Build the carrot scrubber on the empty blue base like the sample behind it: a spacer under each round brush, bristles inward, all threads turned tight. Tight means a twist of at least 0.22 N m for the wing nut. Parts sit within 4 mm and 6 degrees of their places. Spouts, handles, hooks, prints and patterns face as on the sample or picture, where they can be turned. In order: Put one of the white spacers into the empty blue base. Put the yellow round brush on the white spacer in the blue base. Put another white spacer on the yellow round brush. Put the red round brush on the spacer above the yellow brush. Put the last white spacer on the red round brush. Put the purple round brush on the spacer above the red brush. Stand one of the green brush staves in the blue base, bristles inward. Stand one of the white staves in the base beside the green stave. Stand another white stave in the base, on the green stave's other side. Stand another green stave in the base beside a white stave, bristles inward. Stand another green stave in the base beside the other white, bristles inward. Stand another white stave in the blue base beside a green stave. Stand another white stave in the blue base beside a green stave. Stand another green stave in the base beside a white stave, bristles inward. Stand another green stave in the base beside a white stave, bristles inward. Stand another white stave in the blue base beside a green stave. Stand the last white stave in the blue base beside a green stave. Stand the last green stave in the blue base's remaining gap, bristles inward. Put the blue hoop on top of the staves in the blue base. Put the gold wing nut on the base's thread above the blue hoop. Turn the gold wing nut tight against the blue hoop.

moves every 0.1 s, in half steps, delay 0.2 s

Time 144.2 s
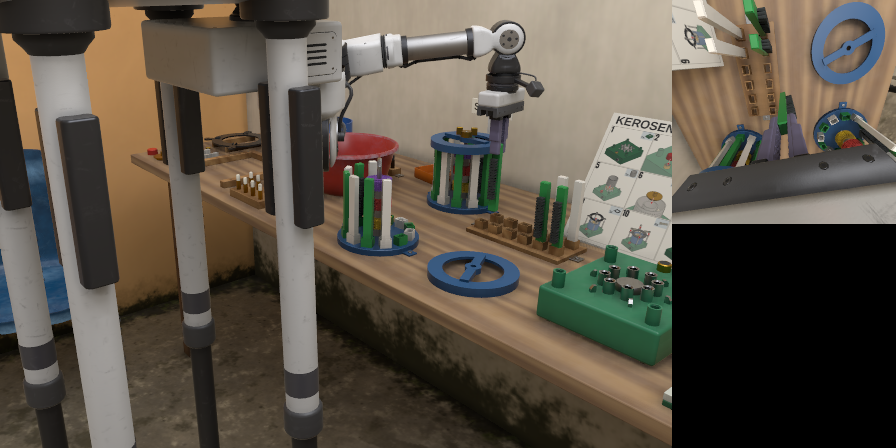C521 R581587591501600500432501426011e493541588

R393500539500482502500
R393500539500482500500
R395502539500482500500
R396504541500482500500
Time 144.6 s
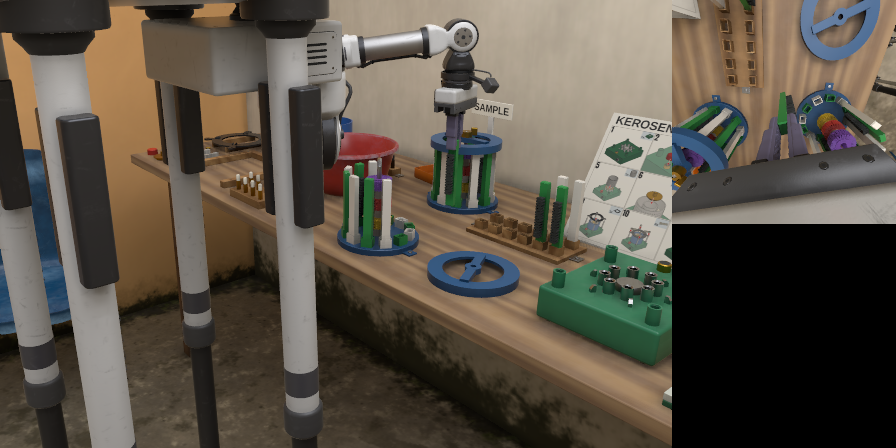C521 R559587599500600500443500418011e472542588

R396510541498480500500
R401520538500480500500
R424534528500482502500
R453542517500484502500
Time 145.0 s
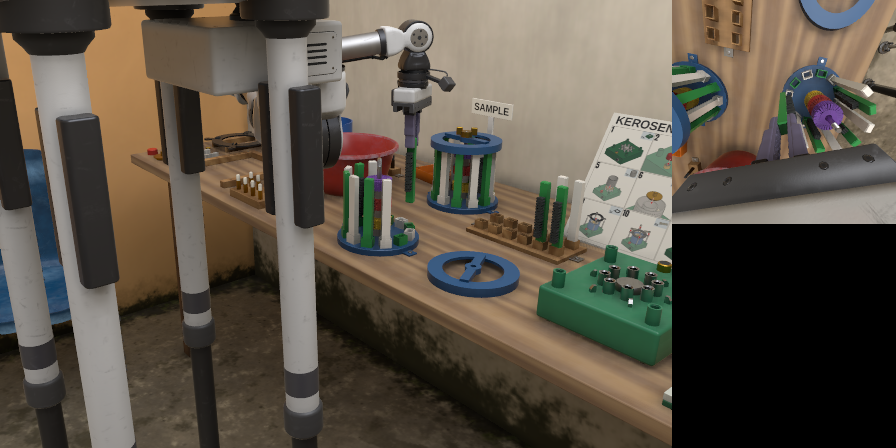C521 R540588606501600500453500412011e453543583

R479532508
hold
hold
hold
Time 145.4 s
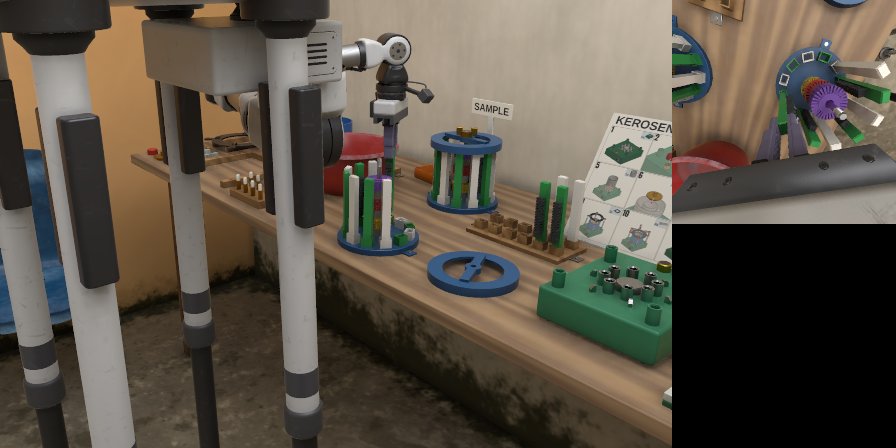C521 R529595610500600500462500407011e444547579

R500510500
R500520502
R500526500
R500526500
R500528500
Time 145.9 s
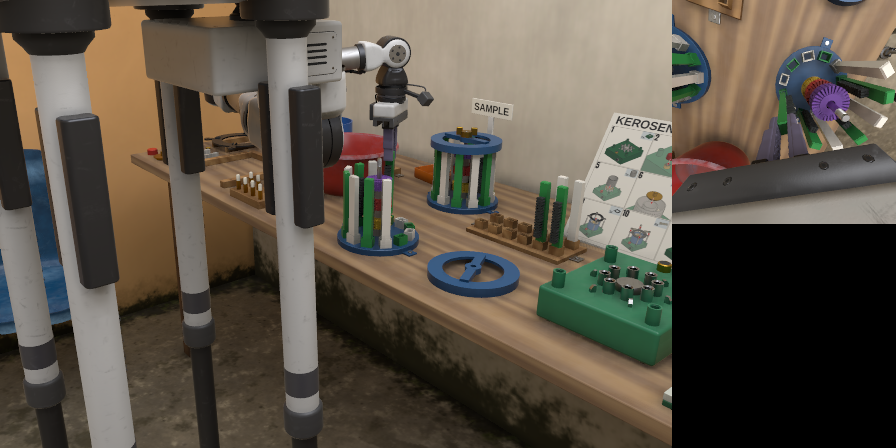C521 R529597610500600500462500407011e443548579

R500530500
R500520500
hold
hold
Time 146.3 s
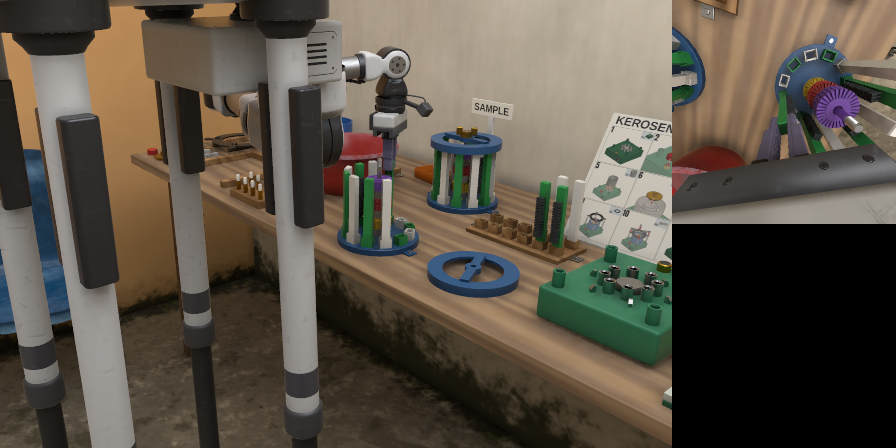C521 R528603611500600500462500407011e443551579

R502508500500500500523
hold
hold
hold
hold
